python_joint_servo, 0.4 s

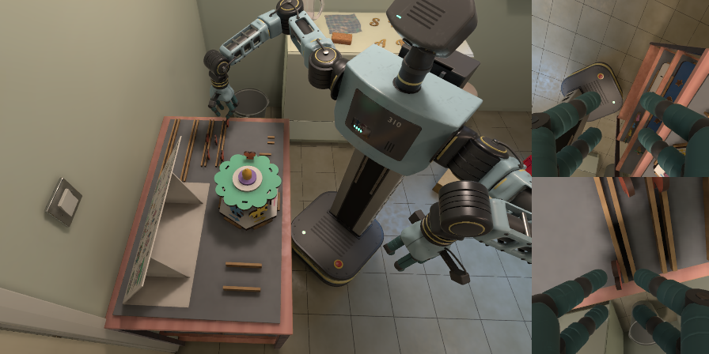R joints 82 121 -94 117 -91 78 -123, 252 -536 93, 0 0 -100, 48 -87 0, 22, tips 18 -19 131, 19 19 131, -19 19 131, -19 -19 131. L joints 115 68 -84 122 -66 109 34, 360 249 307, 0 0 -100, 91 -41 0, 33, tips 19 25 131, 19 -25 131, -19 -25 131, -19 25 131. Torso joints 733. Base. Camera 717 186 936, -37 -39 -84, -72 69 0
right.servo_j([1.428, 2.106, -1.639, 2.040, -1.596, 1.366, -2.142])
right.gripper.move(0.022)
right.move_thumb(0.018, -0.019, 0.131)
right.move_index(0.019, 0.019, 0.131)
right.move_middle(-0.019, 0.019, 0.131)
right.move_ring(-0.019, -0.019, 0.131)
left.servo_j([2.007, 1.179, -1.473, 2.123, -1.152, 1.898, 0.599])
left.gripper.move(0.033)
left.move_thumb(0.019, 0.025, 0.131)
left.move_index(0.019, -0.025, 0.131)
left.move_middle(-0.019, -0.025, 0.131)
left.move_ring(-0.019, 0.025, 0.131)
torso.move(0.733)
base.move(0.000, 0.000, 0.000)

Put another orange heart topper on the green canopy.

right.servo_j([1.411, 2.107, -1.775, 2.000, -1.643, 1.227, -2.368])
right.move_thumb(0.018, -0.020, 0.131)
right.move_ring(-0.019, -0.020, 0.131)
left.servo_j([2.006, 1.178, -1.474, 2.122, -1.152, 1.898, 0.599])
left.move_thumb(0.019, 0.024, 0.131)
left.move_ring(-0.019, 0.024, 0.130)
